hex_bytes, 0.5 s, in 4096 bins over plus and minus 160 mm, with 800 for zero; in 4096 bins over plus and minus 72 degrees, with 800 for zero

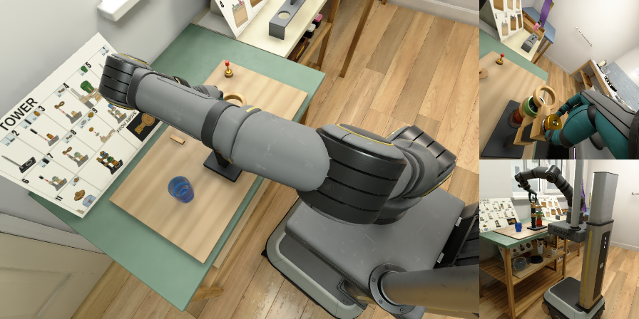R -96 465 327, 0 100 0, 85 0 52, 14, tips 11 20 105, 13 57 105, 5 38 52. Base. Camera 1486, -7 90 43, 100 8 0

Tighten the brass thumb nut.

7F98017F87FB808720CE17C773C8277EF8B3829800800800800800800
